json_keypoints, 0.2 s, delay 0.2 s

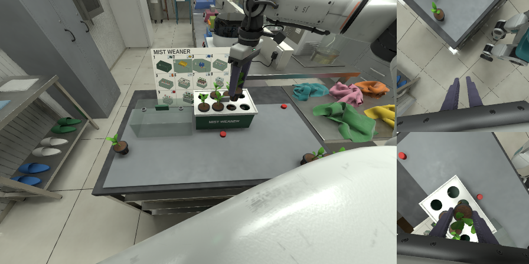R 519 -356 214, 0 0 -100, -42 91 0, 54. L 311 360 291, 0 0 -100, -84 -54 -1, 20. Base. Head -23 52. Camera 140 -29 530, 57 -24 -78, -39 -92 0
{"right": {"points": [519.7, -356.0, 334.2, 535.0, -389.3, 214.1, 503.5, -322.1, 214.4]}, "left": {"points": [310.5, 359.5, 410.8, 294.5, 349.1, 290.7, 327.8, 370.7, 291.0]}, "base": [0.0, 0.0, 0.000], "head": [-0.396, 0.899]}

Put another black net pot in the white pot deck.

{"right": {"points": [519.5, -355.1, 327.3, 534.8, -387.7, 207.3, 504.3, -322.3, 207.4]}, "left": {"points": [310.4, 360.0, 410.5, 294.3, 349.6, 290.4, 327.6, 371.2, 290.7]}, "head": [-0.394, 0.899]}
